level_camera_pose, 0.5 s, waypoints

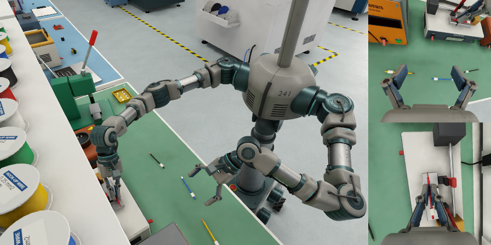R -241 753 467, 8 91 -41, -85 -15 -51, 5. L 46 702 452, -67 72 -18, -48 -24 85, 96. Base. Camera 871, 0 67 75, 100 0 0
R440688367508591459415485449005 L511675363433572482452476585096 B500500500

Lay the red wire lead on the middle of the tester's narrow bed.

R440689367509591459416485448017 L511676363432572483453475585096 B500501500
